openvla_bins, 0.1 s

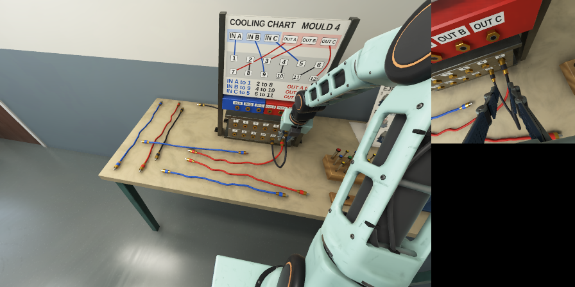R 301 -27 779, 10 34 93, 97 19 -17, 24. Base. Head 10 47. Camera 695, 0 -68 -73

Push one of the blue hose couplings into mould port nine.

120 129 129 128 138 139 45 128 128 128 128 128
